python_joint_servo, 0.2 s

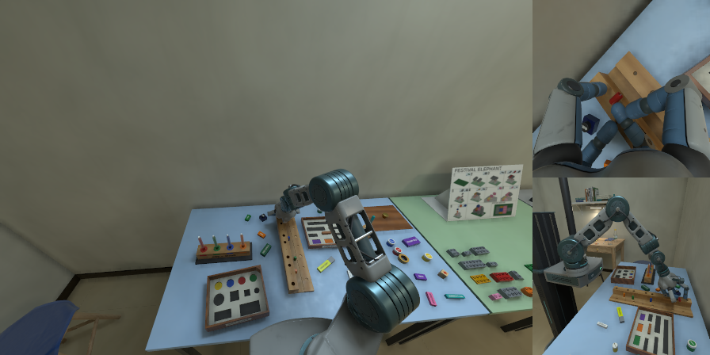R joints 49 -71 45 102 10 6 -163, 666 17 809, 48 2 -88, -88 -2 -48, 17, tips 0 -45 158, 21 0 124, 0 -9 141, -21 0 125. Torso joints 584. Base. Camera 26 156 1569, 79 -6 -61, -8 -100 0
arm.servo_j([0.855, -1.244, 0.779, 1.781, 0.170, 0.105, -2.839])
arm.gripper.move(0.017)
arm.move_thumb(0.000, -0.045, 0.158)
arm.move_index(0.021, 0.000, 0.124)
arm.move_middle(0.000, -0.009, 0.141)
arm.move_ring(-0.021, 0.000, 0.125)
torso.move(0.584)
base.move(0.000, 0.000, 0.000)

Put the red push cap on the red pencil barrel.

arm.servo_j([0.852, -1.241, 0.801, 1.779, 0.170, 0.084, -2.836])
arm.gripper.move(0.018)
arm.move_index(0.021, 0.000, 0.125)
arm.move_middle(0.000, -0.008, 0.142)
